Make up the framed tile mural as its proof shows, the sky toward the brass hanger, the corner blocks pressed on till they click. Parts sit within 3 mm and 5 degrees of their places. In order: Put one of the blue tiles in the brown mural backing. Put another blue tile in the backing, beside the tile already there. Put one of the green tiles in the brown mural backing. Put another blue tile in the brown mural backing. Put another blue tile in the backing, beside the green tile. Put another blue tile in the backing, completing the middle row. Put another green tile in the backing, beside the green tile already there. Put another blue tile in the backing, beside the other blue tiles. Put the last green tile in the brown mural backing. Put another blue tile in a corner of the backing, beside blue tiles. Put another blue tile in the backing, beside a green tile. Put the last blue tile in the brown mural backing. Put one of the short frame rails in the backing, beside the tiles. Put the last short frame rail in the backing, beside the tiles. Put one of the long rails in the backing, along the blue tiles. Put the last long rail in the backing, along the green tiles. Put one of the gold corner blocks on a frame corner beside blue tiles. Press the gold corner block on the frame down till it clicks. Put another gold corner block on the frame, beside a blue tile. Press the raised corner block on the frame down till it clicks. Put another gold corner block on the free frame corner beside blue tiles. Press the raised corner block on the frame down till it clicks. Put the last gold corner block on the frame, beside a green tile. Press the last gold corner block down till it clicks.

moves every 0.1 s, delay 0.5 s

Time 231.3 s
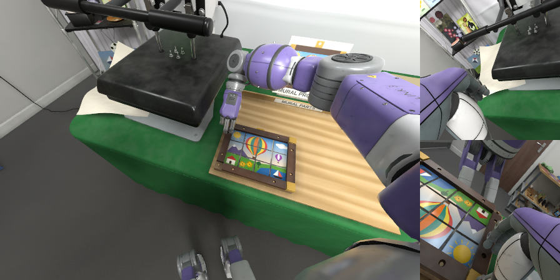C557 R519614342499600496467496406042t514517625i524574626m506574625r490540566e564545314 L423526280500600500528500404096t515512623i521394624m504394625r487393622e377524228 E484557

R566500503499546500500e566490463
R572500503499551500500e564488455
R575500503500553501500e559487449
R576499504501553501500e550484448
R574501504500552500500e539483451
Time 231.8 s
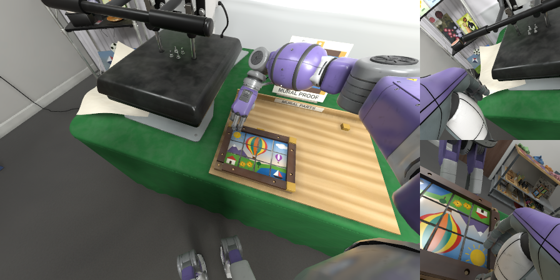C557 R535612343497600497434496425040t515519625i524574626m506574625r490540566e584543306 L423526280500600500528500404096t515512623i521394624m504394625r487393622e377524228 E484557

R576500505500553500500
R575500504500553500500
R573500504501552500500
R575501504500554500500
R574501504500552499500
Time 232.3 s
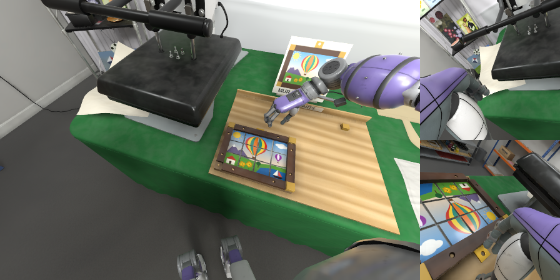C557 R573613346496600500400496509040t515519625i524574626m506574625r490540566e612536282 L423527280500600500528500404096t515512623i521394624m504394625r487393622e377525228 E484557

R570501505500550499500
R566501505501547499500
R558502504501542499500
R550503504500536499500
R541505504500529500500
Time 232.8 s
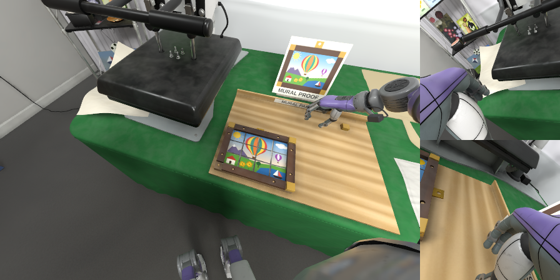C557 R612613348497600503450496587040t515519625i524574626m506574625r490540566e621527265 L423527280500600500528500404096t515512623i521394624m504394625r487393622e377525228 E484557

R531509503500522500500
R520512501500514499500
R510514501500507499500
R504512501500503499500
R500511500
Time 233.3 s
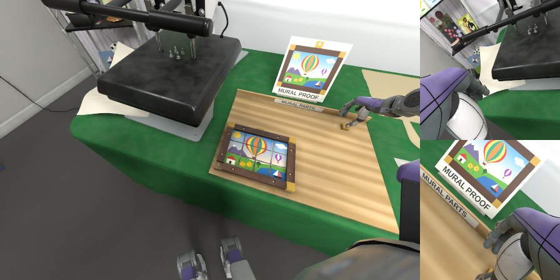C557 R641613350500600504519496598040t515519625i524574626m506574625r490540566e621526264 L423527280500600500528500404096t515512623i521394624m504394625r487393622e377525228 E484557

R500507500
hold
hold
hold
R500503500500499500500
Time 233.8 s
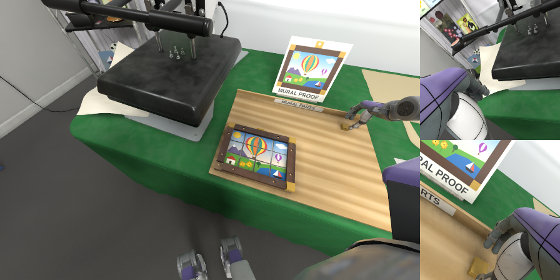C557 R647619350501600504533495594040t515519625i524574626m506574625r490540566e620530267 L423527280500600500528500404096t515512623i521394624m504394625r487393622e377525228 E484557

R500507500
R500509499500499500500
R500508499
R500506500
R500504500
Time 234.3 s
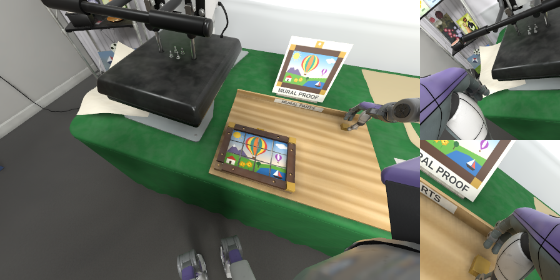C557 R647620350502600504532495595040t515519625i524574626m506574625r490540566e620530267 L423527280500600500528500404096t515512623i521394624m504394625r487393622e377525228 E484557

hold
hold
hold
Rt500507500i500493500m500494500
Rt500512500i500488500m500489500
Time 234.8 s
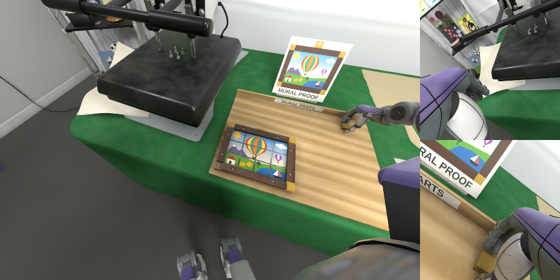C557 R646624350501600504531495595040t515519625i524574626m506574625r490540566e619533269 L423527280500600500528500404096t515512623i521394624m504394625r487393622e377525228 E484557

Rt500505499i499497499m500498499
Rt500502500i500498500m500499500
Rt500504499i499497499m500498499
Rt501509498i500493499m500494499r500500498
Rt501513496i499491498m500492498r500500497
Rt501514496
R500497500r500500497
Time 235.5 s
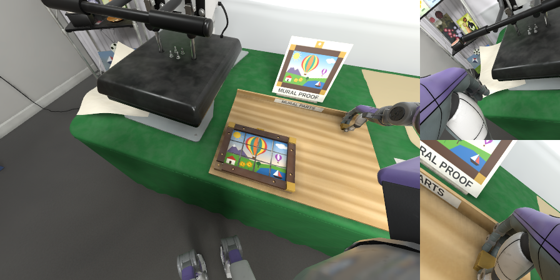C557 R647624350501600504531495595026t515527625i524567625m506568625r490540566e619533269 L423527280500600500528500404096t515512623i521394624m504394625r487393622e377525228 E484557

R500492500r500500497
R500486500
R499482500t502513497r500500497
R497481499
R493483498
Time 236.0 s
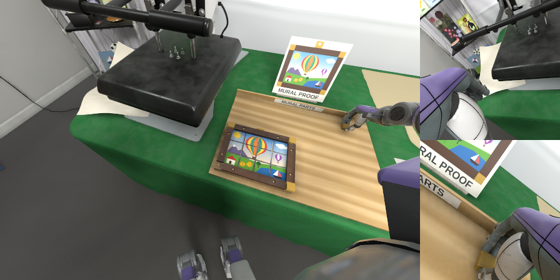C557 R647624350501600504531495595022t515528624i524565625m507566625r490541563e619532268 L423527280500600500528500404096t515512623i521394624m504394625r487393622e377525228 E484557

R486487495r500501498
R476491492
R465496489
R455499485r500501499
R446500482e504493484
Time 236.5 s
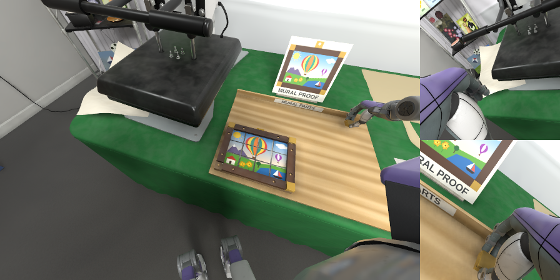C557 R646616350502600504531495595023t515528624i524565625m507566625r490541559e621527265 L423527280500600500528500404096t515512623i521394624m504394625r487393622e377525228 E484557

R439500480e503497487
R432500479
R431501477
R429500477
R428500477
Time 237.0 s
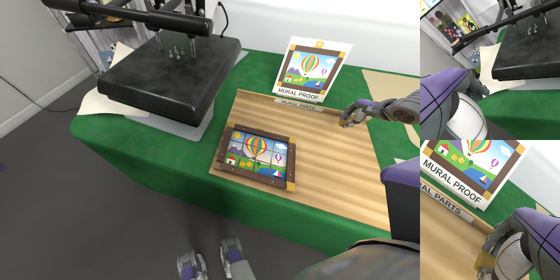C557 R629613344502600504531495595022t515528624i524565625m507566625r490542557e623520259 L423527280500600500528500404096t515512623i521394624m504394625r487393622e377524228 E484557

R428500476
R430501477
R431501478
R432500479
R431500480
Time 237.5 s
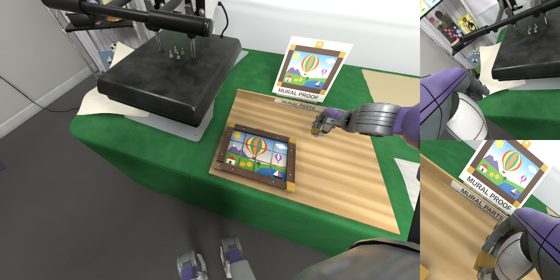C557 R594613333502600505531495595022t515528624i524565625m507566625r490542556e623522259 L423527280500600500528500404096t515512623i521394624m504394625r487393622e377524228 E484557

R429500481e461548549
R429501481500500500500e450548550
R431500479e441548545
R436500476e437545535
R446501477e440533529
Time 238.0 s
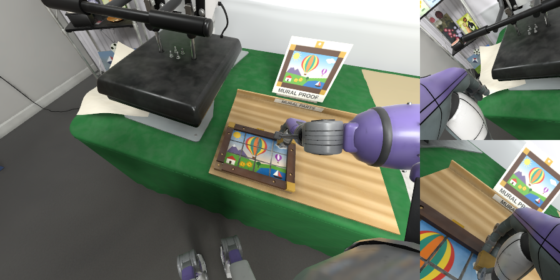C557 R558612321501600504531495595022t515528624i524565625m507566625r490542556e615539276 L423527280500600500528500404096t515512623i521394624m504394625r487393622e377524228 E484557

R455501481499500501500e441500537
R464501486e443478540
R473500491500500499500e451474532
R482502494e466486517
R489503496e482496507
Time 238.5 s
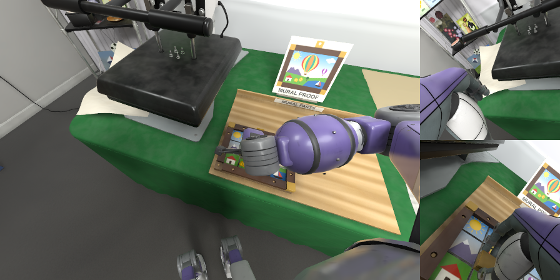C557 R523612310501600505531495595022t515528624i524565625m507566625r490542556e586562297 L423526280500600500528500404096t515512623i521394624m504394625r487393622e377524228 E484557

R495504498
R499504499
R500504500
R500504500
hold
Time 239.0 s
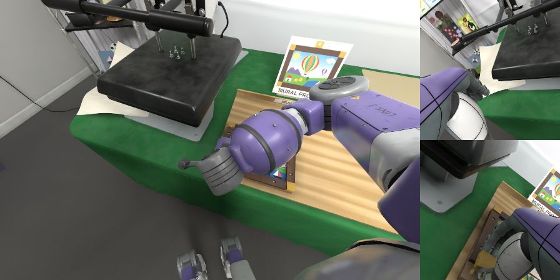C557 R508613304502600505531495595022t515528624i524565625m507566625r490542556e564554311 L423527280500600500528500404096t515512623i521394624m504394625r487393622e377524228 E484557

hold
hold
R498501499500501500500t501512497i499494498m499495498r500501499
R497502498500502500500t501509498i499495499m499496499
R498503499t501508498i500496499
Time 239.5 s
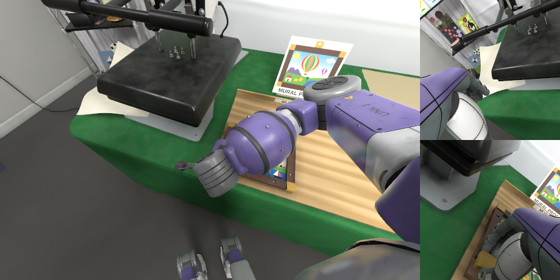C557 R507615304502600504531496595022t515528624i524565625m507566625r490542556e564555310 L423526280500600500528500404096t515512623i521394624m504394625r487393622e377524228 E484557

R500504500t501507498m500497499
R501504500t501506499i500496499r500499501
R502503500t500506499m500498499r500499502
R501503500t500505499i499497499
R501503500r500499502
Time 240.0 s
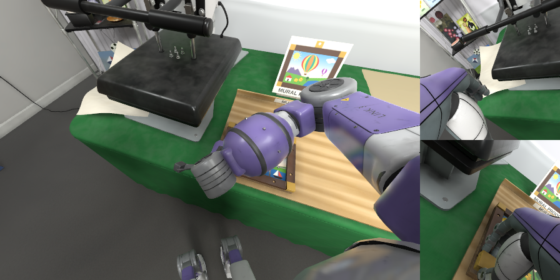C557 R506616303502600504533496594023t515528624i524566625m506566625r490543556e563556310 L423526280500600500528500404096t515512623i521394624m504394625r487393622e377524228 E484557

R500502500
Ri500498500r500500502
hold
Rr500500501
Rt500504500m500499500
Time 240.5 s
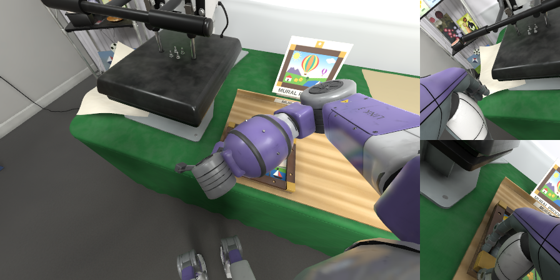C557 R506618303501600504533496594024t515527624i524565625m506566625r490542558e563557310 L423526280500600500528500404096t515512623i521394624m504394625r487393622e377524228 E484557

Rt500501500i500499500
Rt500499500i500501500m500501500
Ri500502500
Rt500498500i500503500m500502500
Rt500498500i500503500m500503500
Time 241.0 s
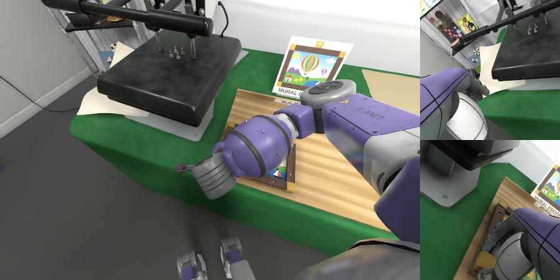C557 R506618303502600504533496594024t515527624i524565626m506566625r490542560e563557310 L423526280500600500528500404096t515512623i521394624m504394625r487393622e377524228 E484557

Rt500497500i500503500m500503500
Rt500498500r500500501
Rr500499503
Rr500499505
hold
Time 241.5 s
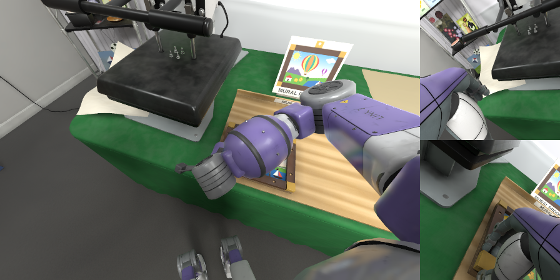C557 R506618303502600504533496594029t515524625i524568626m506568625r490542560e563557310 L423526280500600500528500404096t515512623i521394624m504394625r487393622e377524228 E484557

R500497500r500499503
R500494500t501500500
R501491501r500500501
R502490503e502491503
R504492508
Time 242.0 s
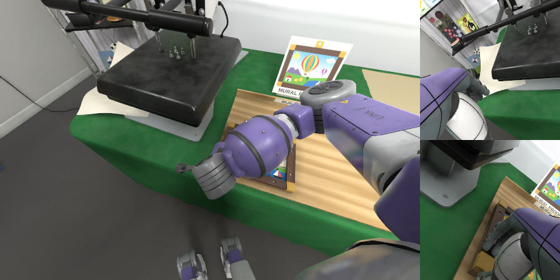C557 R506618303502600504533496594033t514523625i524570626m506570625r490541564e563557310 L423526280500600500528500404096t515512623i521394624m504394625r487393622e377524228 E484557

R505495512
R507499514
R506500513
R504500508
R501500503
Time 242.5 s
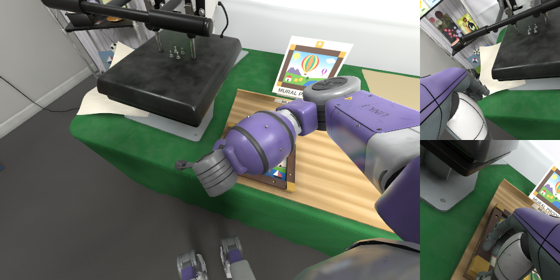C557 R507614305501600504533496594033t515523625i524570626m506570625r490540566e564554311 L423527280500600500528500404096t515512623i521394624m504394625r487393622e377524228 E484557

hold
hold
R500504500
R500508500
R500509499
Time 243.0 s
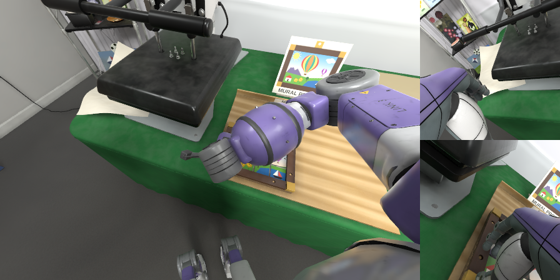C557 R510614310502600504533496594033t515523625i524570626m506570625r490540566e569552310 L423527280500600500528500404096t515512623i521394624m504394625r487393622e377524228 E484557

R500508500
R500507500
R501508500
R501509500
R501510500t501500500
hold
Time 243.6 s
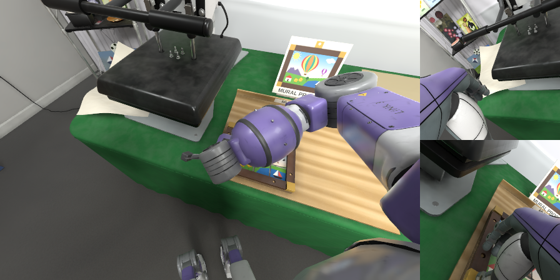C557 R509616310501600504533496594032t515523625i524570626m506570625r490540566e569553310 L423527280500600500528500404096t515512623i521394624m504394625r487393622e377524228 E484557

Rt502499501
hold
hold
R502503500t502491501i500506499m500507500
R502496500t503484501i500512500m500512500e497496503
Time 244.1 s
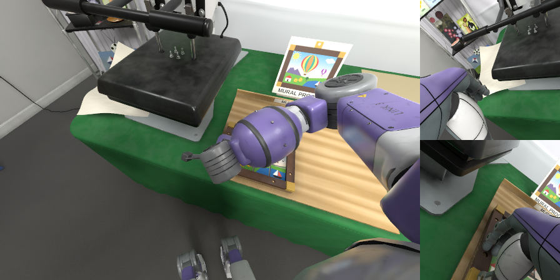C557 R509617310500600503533497594031t514524624i524570626m506570625r490540566e569553310 L423527280500600500528500404096t515512623i521394624m504394625r487393622e377525228 E484557

R501485501t502477500i500514500m500514500
R500474501t500485500
R502465501t499496500e502478507
R507461504t499503500e507473506
R515462513t499504500e522469501
R525468523499500500500
R542478531
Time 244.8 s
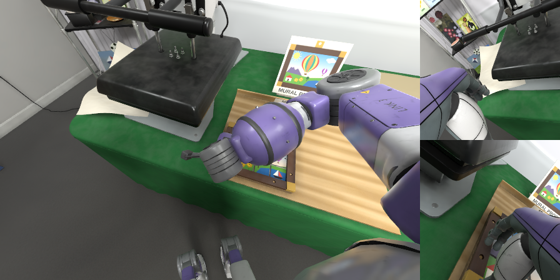C557 R510613310501600504533496594061t517507625i524583626m506583625r490540566e569551310 L423526280500600500528500404096t515512623i521394624m504394625r487393622e377524228 E484557

R558488533
R571495528
R579498521499500500500
R580500509
R580500501
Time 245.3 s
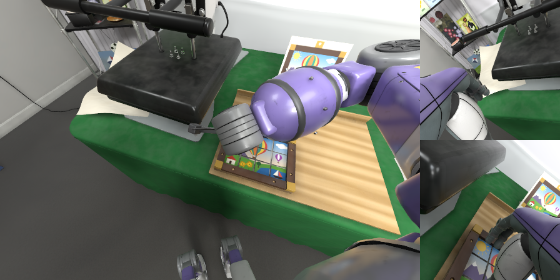C557 R520594318501600503533497594063t515507625i524585626m506585625r490540566e585536308 L423527280500600500528500404096t515512623i521394624m504394625r487393622e377524228 E484557

R574500497500500500500
R570500498499500500500e523491428
R568500501e513495438
R563500505e506497453
R555500508500501500500
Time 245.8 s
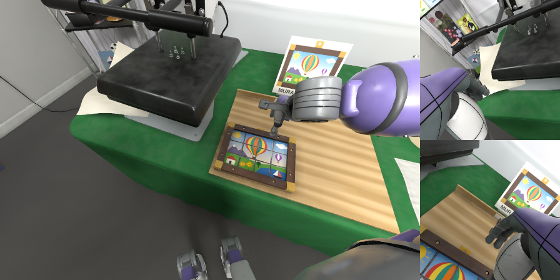C557 R559593327501600502532498595063t515508625i524585626m506585625r490540566e618528272 L423526280500600500528500404096t515512623i521394624m504394625r487393622e377524228 E484557

R543500508
R528500506500500500500
R514500503
R505500502
hold
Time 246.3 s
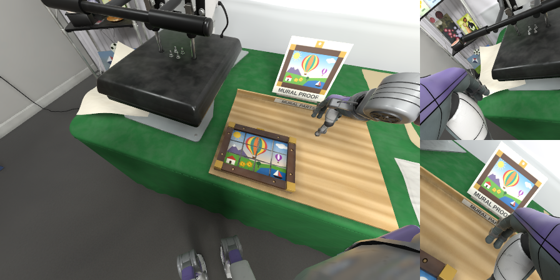C557 R592593328500600501533499595063t515508625i524585626m506585625r490540566e625524243 L423526280500600500528500404096t515512623i521394624m504394625r487393622e377524228 E484557

hold
hold
hold
hold
hold
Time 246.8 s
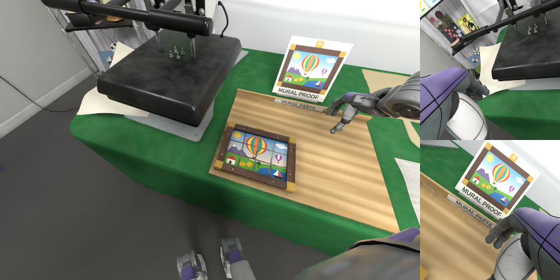C557 R600592330500600501532499595063t515508625i524585626m506585625r490540566e625523241 L423526280500600500528500404096t515512623i521394624m504394625r487393622e377524228 E484557

hold
hold
hold
hold
hold
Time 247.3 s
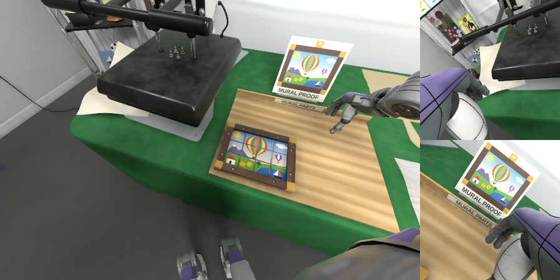C557 R600593330500600501533499595063t515508625i524585626m506585625r490540566e625523241 L423526280500600500528500404096t515512623i521394624m504394625r487393622e377524228 E484557

hold
hold
hold
hold
hold
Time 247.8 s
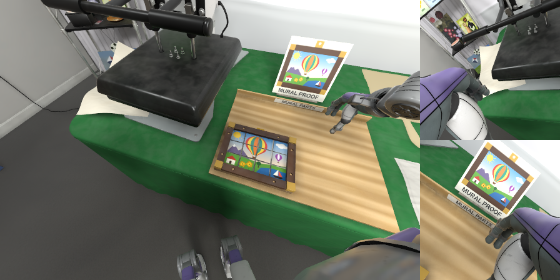C557 R600593330500600501533499595063t515508625i524585626m506585625r490540566e625523241 L423526280500600500528500404096t515512623i521394624m504394625r487393622e377524228 E484557

done
